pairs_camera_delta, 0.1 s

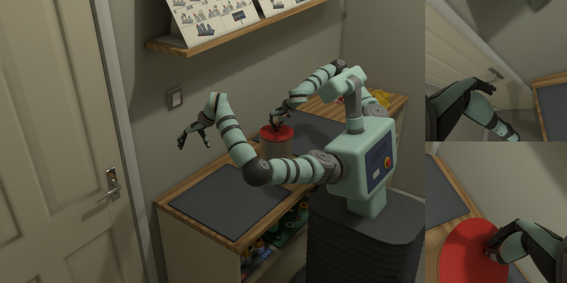R 296 -67 1977, 9 83 56, -82 -26 51, 6, tips 14 29 104, 20 47 105, 5 49 105. L -66 16 1579, 6 86 50, 99 -1 -11, 81, tips 13 10 103, 18 -89 104, 3 -90 105. Base. Camera 1168, -6 -86 -50

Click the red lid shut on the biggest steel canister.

R: position x=-1 y=-14 z=-9 rotation rx=+0.0 ry=+0.0 rz=-0.1 grip=+8 thumb thumb_x=-1 thumb_y=-7 thumb_z=+0 index index_x=+0 index_y=+7 index_z=+0 middle middle_x=+0 middle_y=+6 middle_z=+0 | L: position x=+0 y=+0 z=+0 rotation rx=-0.1 ry=+0.0 rz=+0.0 | base forward=+0 left=+0 turn_left=+0.0
